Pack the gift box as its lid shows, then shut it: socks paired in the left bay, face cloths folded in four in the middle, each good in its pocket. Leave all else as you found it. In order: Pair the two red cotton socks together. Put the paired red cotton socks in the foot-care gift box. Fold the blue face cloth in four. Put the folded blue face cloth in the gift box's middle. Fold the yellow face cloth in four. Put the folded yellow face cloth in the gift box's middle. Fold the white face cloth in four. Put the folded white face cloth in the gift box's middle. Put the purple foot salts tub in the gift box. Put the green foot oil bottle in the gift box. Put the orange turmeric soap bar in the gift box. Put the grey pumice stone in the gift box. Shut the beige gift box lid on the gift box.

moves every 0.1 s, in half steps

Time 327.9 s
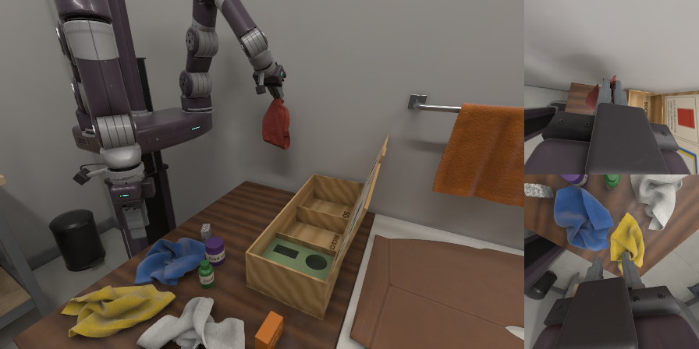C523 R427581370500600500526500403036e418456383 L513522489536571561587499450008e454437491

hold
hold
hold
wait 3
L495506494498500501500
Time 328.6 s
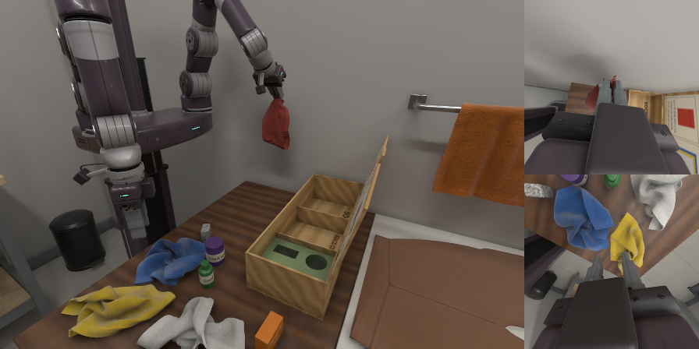C523 R427581370500600500526500403036e418456383 L513522489536571561587499450008e454437491

L488516481
L482526469496500502500
L477534460495500503500
L475538457493500504500
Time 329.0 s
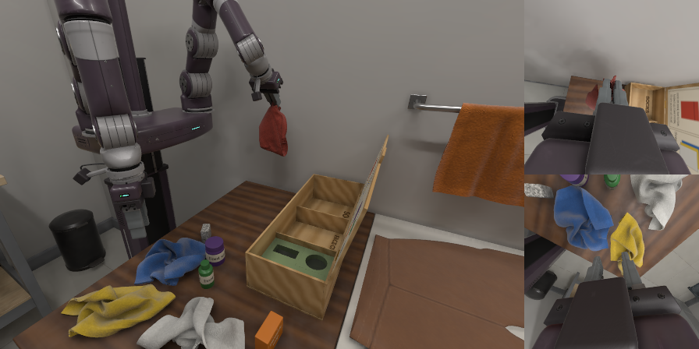C523 R427581370500600500526500403036e418456383 L510528482535573559587499450008e455439486

L475536457494500505500
L478534457494500505500
L477534460493500504500
L476536458493500504500
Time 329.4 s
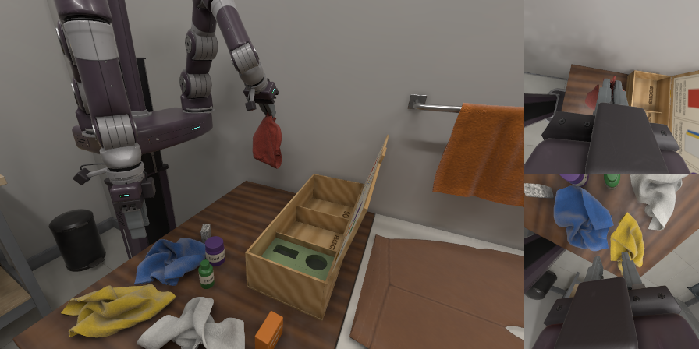C523 R427581370500600500526500403036e418456383 L506535473533576556587500450008e457442479

L476536458495500503500
L476536458495500503500
L477536460493500504500
L478540462493500504500
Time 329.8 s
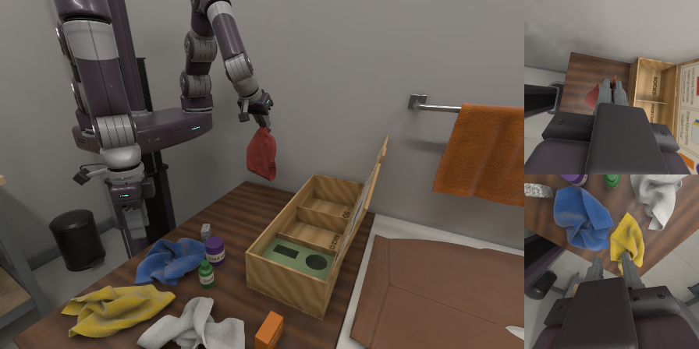C523 R427581370500600500526500403036e417456383 L500544463531579553587500450008e457446472

L477542465495500503500
L477542465495500503500
L477542465493500504500
L478542466493500504500
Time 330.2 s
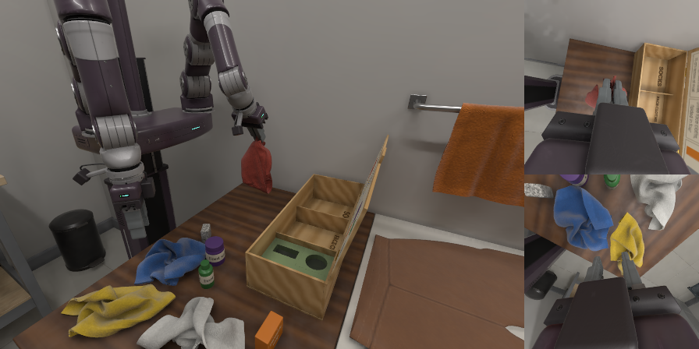C523 R427581370500600500526500403036e417456383 L496553455529581551587500451008e457452465

L479542468495500503500
L479542468495500503500
L478542466493502504500
L478542466493502504500
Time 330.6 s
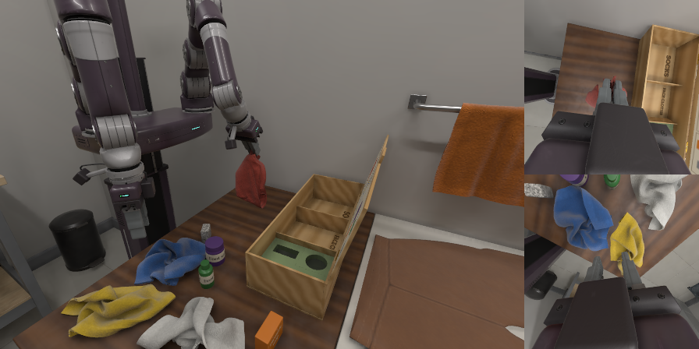C523 R427581370500600500526500403036e418456383 L491562447528583548587500450008e457458458

L481544467495500503500
L485550476495500503500
L490554489493500504500
L500556504491500505500
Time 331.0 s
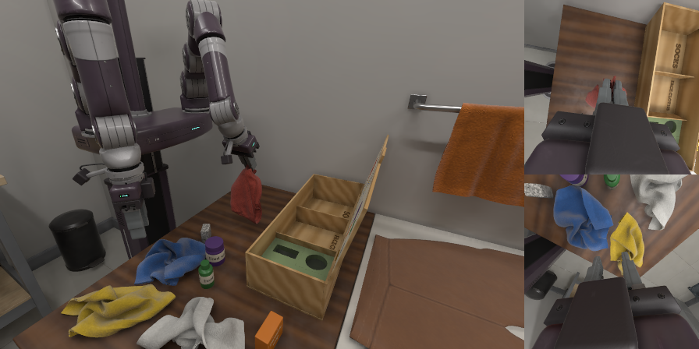C523 R427581370500600501526500403036e418456383 L489573443526586545587500450008e457465452

L507556514493500504500
L513552525493500504500
L514548531493500504500
L516544535493500504500
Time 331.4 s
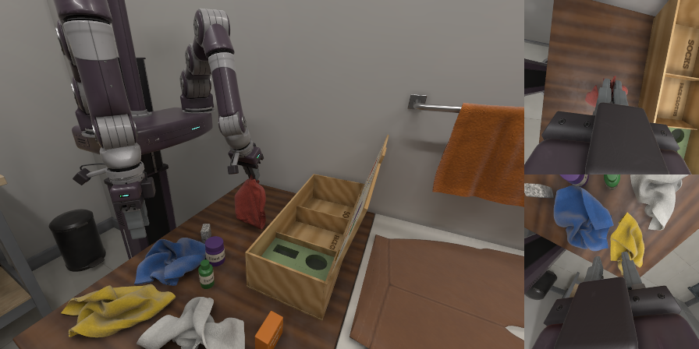C523 R427581370500600501526500403036e418456383 L491583447523588541587500451008e463471451

L519544535495502503500
L520542537495500503500
L520542539492500502500
L521540536492500502500
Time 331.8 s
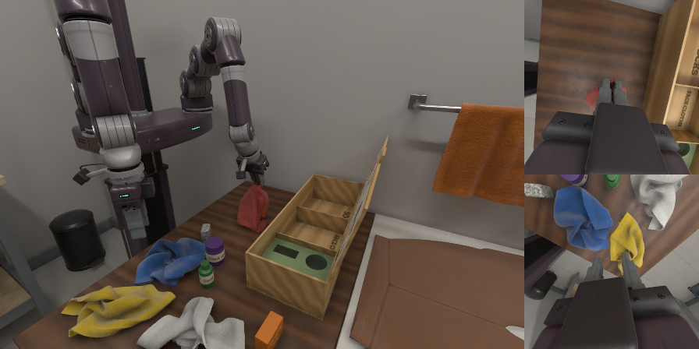C523 R427581370500600501526501403036e417456383 L496594455521591537587500450008e470475452

L520542537495500503500
L520542537495500503500
L520540539493500504500
L520540539493502504500
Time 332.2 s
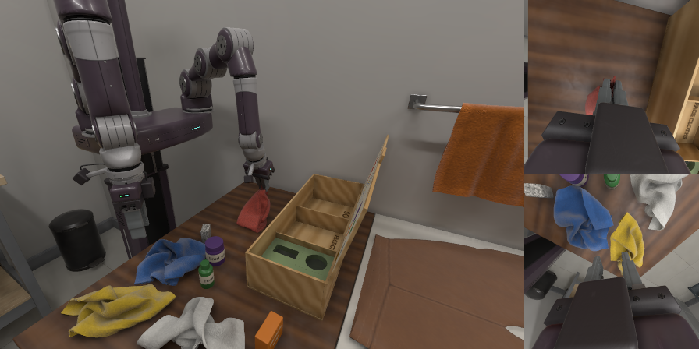C523 R427581370500600501526501403036e417456383 L500603463518593533587501451008e478481455

L520536537492502502500
L512522523494500501500
hold
hold
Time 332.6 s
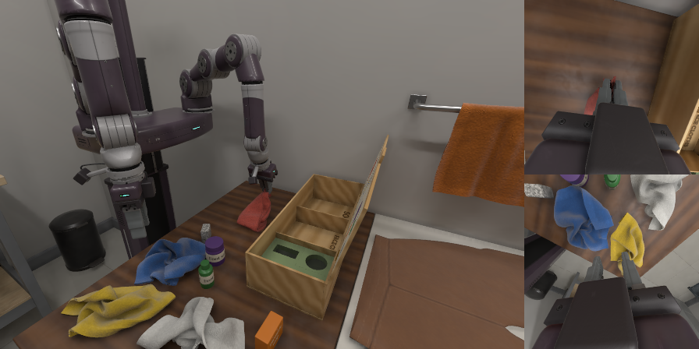C523 R427581370500600500526500403036e417456383 L502607466517594530587500450008e483485458

hold
hold
hold
L501498502
hold
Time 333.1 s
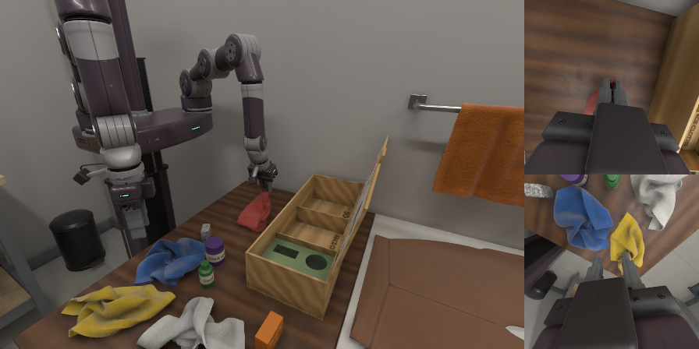C523 R427581370500600500526500403036e417456383 L502607466517594530587500450008e483484458

hold
hold
L506516520496500502500
L514532536491500505500
L521540543489500506500
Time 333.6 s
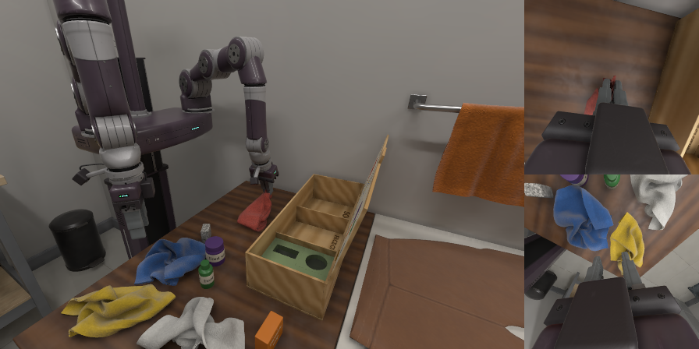C523 R427581370500600501526501403036e417456383 L504611469516595528587500450008e486487460

L522538543489500506500
L521536541489500506500
L520536537489500506500
L516530530493502504500
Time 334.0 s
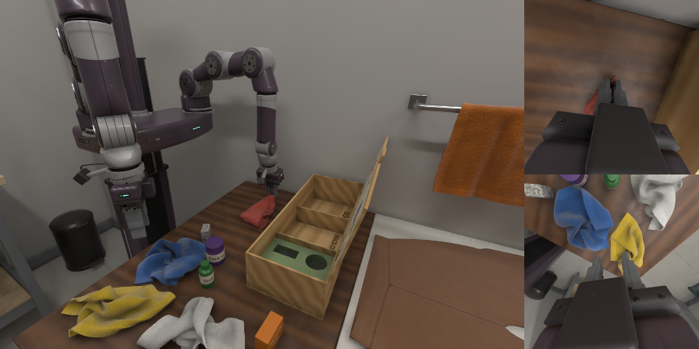C523 R427581370500600500526500403036e417456383 L508619477511597520587500450008e495493470

L509520522495502503522
L507508512
L504500507500498500523
L503488505
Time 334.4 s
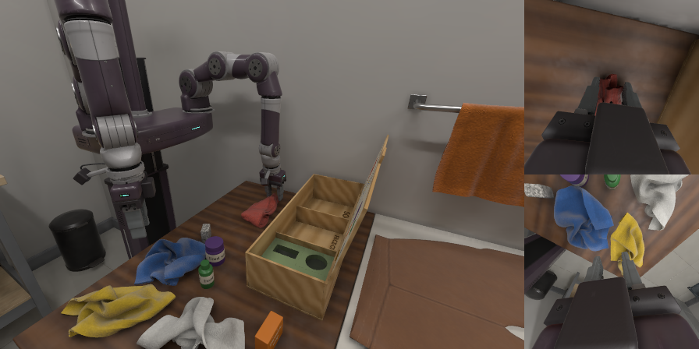C523 R427581370500600500526500403036e417456383 L510622480510598518587500450045e498496473

L502478508500500500500
L501464506497504499500
L497454504496510502500
L494446497496516505500
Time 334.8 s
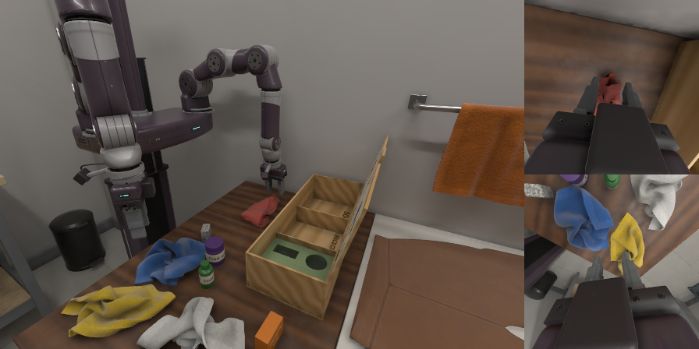C523 R427581370500600500526500403036e417456383 L510615481510598517585500447045e497489475

L489444488496524505500
L485458481497530506500
L482476478499534507500
L479490473500536509500
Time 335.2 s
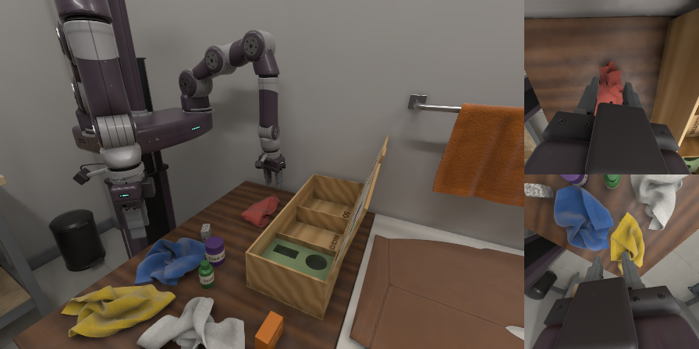C523 R427581370500600500526500403036e417456383 L508606477509599512573502431045e494480475

L477492469500536509500
L476494467499538507500
L476494467497538508500
L476494467497538508500
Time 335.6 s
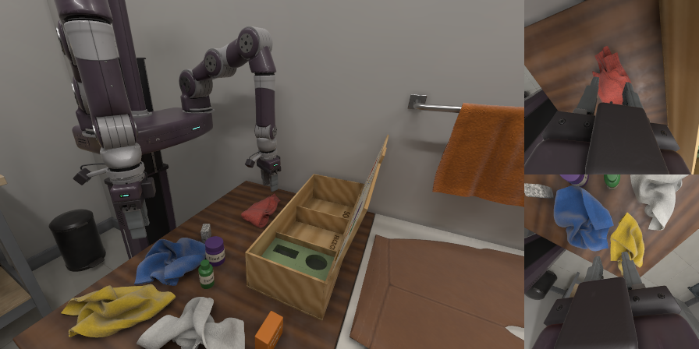C523 R427581370500600500526500403036e417456383 L504605470506599510551505414045e491479470

L477494469498536510500
L477496469500536509500
L477496469500538509500
L478498471500538509500
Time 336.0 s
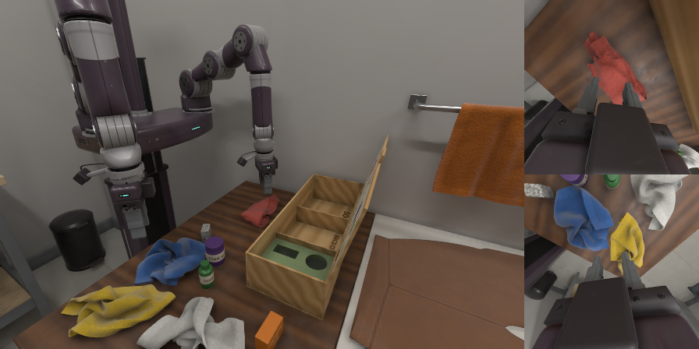C523 R427581370500600500526500403036e417456383 L500604463504600508530507405045e488478466

L479500473501538506500
L481502472502538504500
L482504474502538504500
L482506474502538504500
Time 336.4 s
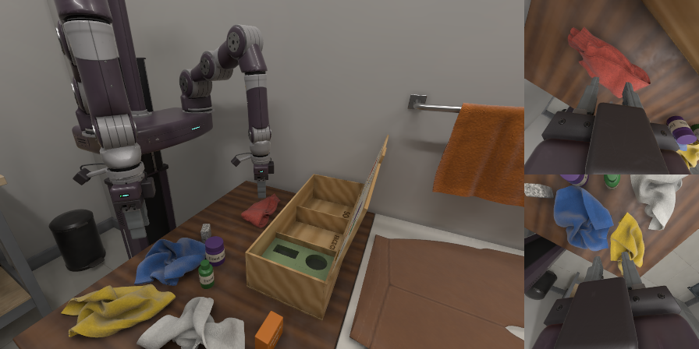C523 R427581370500600500526500403036e417456383 L496604456502600509499509400045e484479461

L482506474502538504500
L480506474502538504500
L482506474502538504500
L482506474502540504500
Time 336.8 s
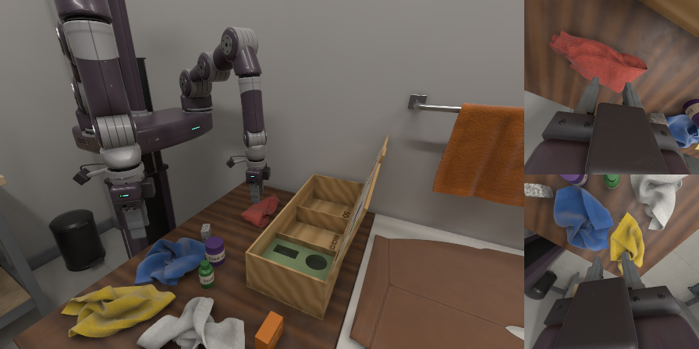C523 R427581370500600500526500403036e417456383 L493606450502599510471510405045e480481457

L483506475502538504500
L485504481501528502500
L489502488499518503500
L495500496499510503500
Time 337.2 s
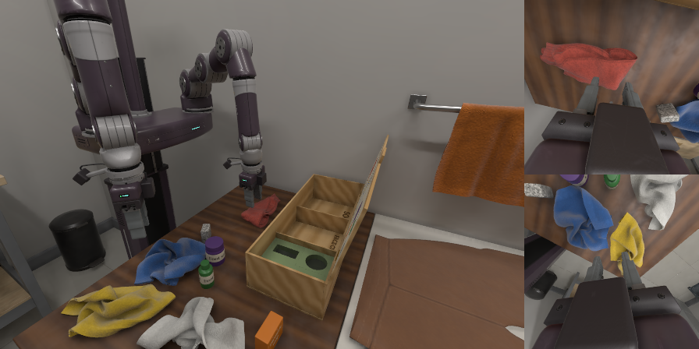C523 R427581370500600501526501403036e417456383 L490607445502599511451511413045e477482453

L498500501500504500500
hold
hold
hold
L501498502
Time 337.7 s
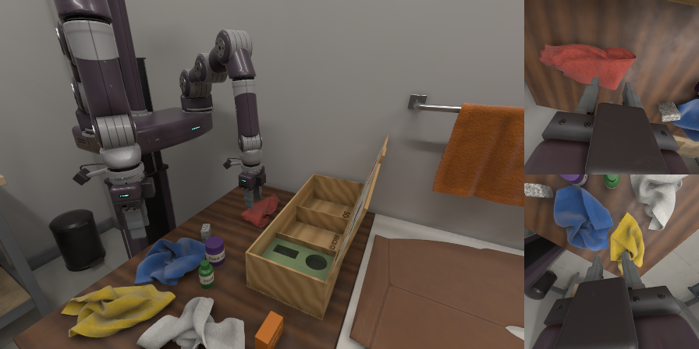C523 R427581370500600501526500403036e417456383 L489607445502599511450511414045e477482453

L503498501499500498500
L505498502498500496500
L507498501497500495500
L512498498499500494500
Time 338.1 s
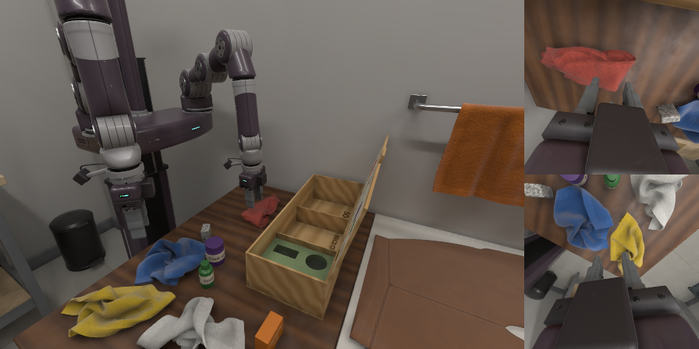C523 R427581370500600501526500403036e417456383 L491607445504599510450511414045e477482453

L513500495498500492500
L515500494495500491500
L516498492493500490500
L516496487493500490500
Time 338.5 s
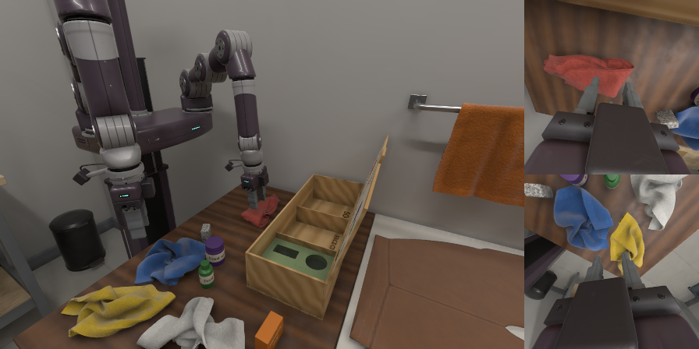C523 R427581370500600501526501403036e417456383 L494607443510599507451512414045e477483453

L511498483491500491500
L508498480489500492500
L505498479488502495500
L500498479487502498500
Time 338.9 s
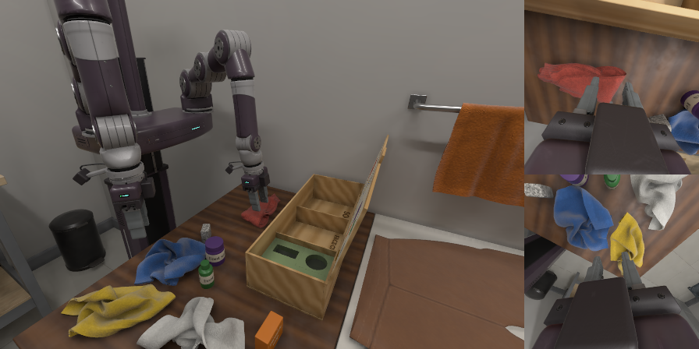C523 R427581370500600501526500403036e417456383 L496607439515599502451509413045e476483452

L495500478487502500500
L489500479488500504500
L482500482489500506500
L478500489490502507500
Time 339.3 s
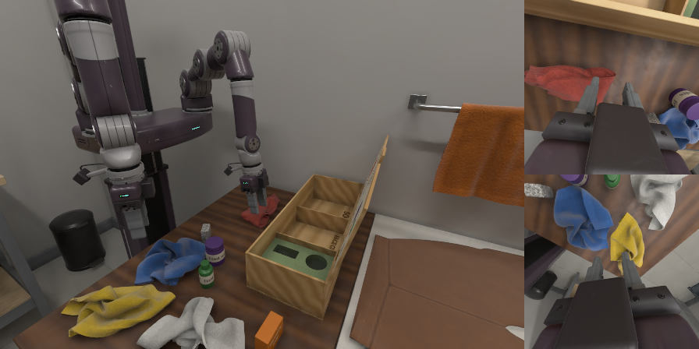C523 R427581370500600501526501403036e417456383 L494608434513599493450500413045e475483452

L475502495493502508500
L474502502498502510500
L472502508501500511500
L475504513505500509500
